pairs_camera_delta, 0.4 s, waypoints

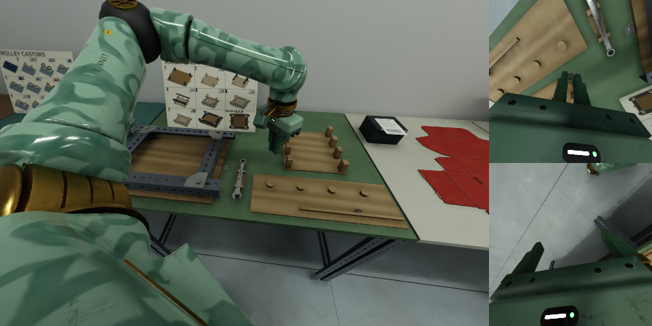R 487 329 15, 1 70 72, -74 -48 47, 110. L 91 -44 490, 2 69 72, -59 -58 56, 12. Base. Head 42 46. Camera 448, 0 -70 -72

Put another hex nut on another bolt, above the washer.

R: position x=+0 y=+0 z=+0 rotation rx=-0.1 ry=+0.1 rz=-0.1 | L: position x=-96 y=-29 z=+29 rotation rx=-0.5 ry=-24.0 rz=-23.9 grip=-3 | base forward=+0 left=+0 turn_left=+0.0 | head pan=-0.2 tilt=+0.0
